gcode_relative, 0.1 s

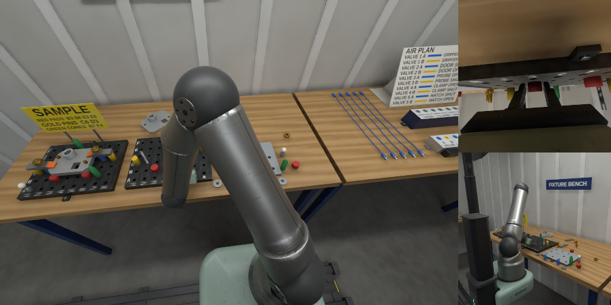R 459 275 35, 84 0 -54, 0 100 1, 37. Base. Camera 8 141 665, 62 -7 -78, -12 -99 0

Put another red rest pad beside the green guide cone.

G91 G1 X0.9 Y-0.1 Z6.7 A0.0 B0.0 C0.0 S43.7
